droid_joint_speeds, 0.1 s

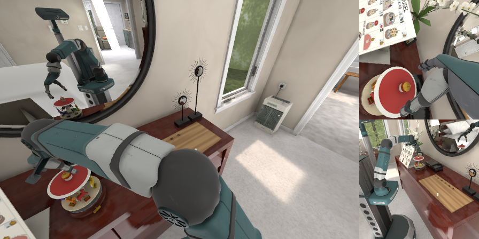R joints -68 25 76 41 -16, 295 604 249, 17 -3 -99, 15 99 0, 96, tips 15 -11 123, 24 105 124, 7 106 126. Torso joints 489. Base. Camera 27 174 675, 80 0 -60, 0 -100 0

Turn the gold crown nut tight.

[0.00, 0.00, 0.00, 0.00, 0.00, 0.27, 0.000, 0.000, 0.000, 0.000, 0.000, 0.000, 0.000, 0.000, 0.000, 0.000, 0.000, 0.000, 0.00]
